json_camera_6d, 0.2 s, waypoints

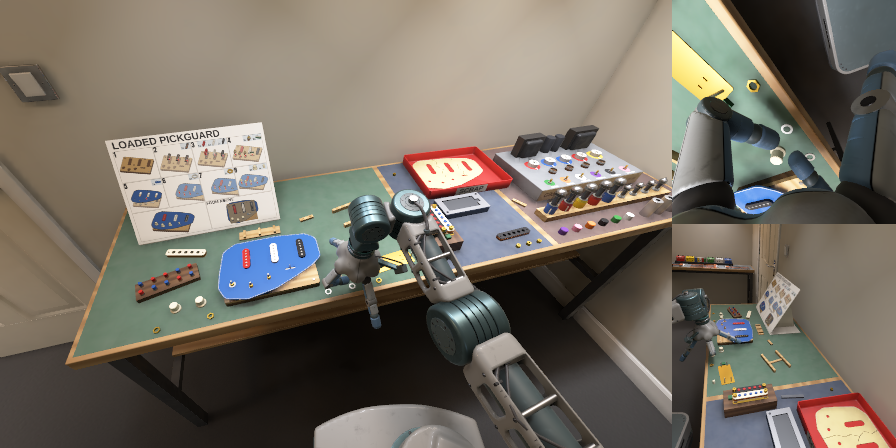R 42 149 755, -7 60 79, -91 29 -31, 21, tips 0 -20 127, 124 0 138, 0 20 128, -124 0 138. Base. Head -3 44. Camera 650, 0 -72 -69
{"arm": {"position": [0.042, 0.149, 0.755], "rotation": [0.414, 0.743, -0.527, -0.907, 0.289, -0.306], "gripper": 0.021, "thumb": [0.000, -0.020, 0.127], "index": [0.124, 0.000, 0.138], "middle": [0.000, 0.020, 0.128], "ring": [-0.124, 0.000, 0.138]}, "base": [0.000, 0.000, 0.000], "head": [-0.046, 0.767]}

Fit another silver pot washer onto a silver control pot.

{"arm": {"position": [0.042, 0.151, 0.757], "rotation": [0.414, 0.742, -0.527, -0.907, 0.289, -0.306], "gripper": 0.021, "thumb": [0.000, -0.019, 0.127], "index": [0.124, 0.000, 0.139], "middle": [0.000, 0.020, 0.128], "ring": [-0.124, 0.000, 0.138]}, "base": [0.000, 0.000, 0.000], "head": [-0.045, 0.768]}
